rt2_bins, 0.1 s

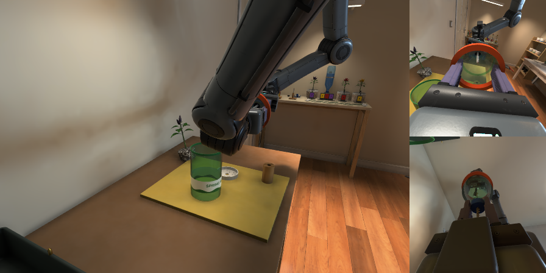R 205 -26 306, 13 99 3, -99 13 -8, 31. L 219 81 311, -13 -99 -3, -99 13 4, 65. Base. Camera 176 670 443, 25 -91 -33, -96 -27 2

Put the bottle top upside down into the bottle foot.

0 128 128 128 128 128 128 102 128 128 128 128 128 128 57 128 128 128
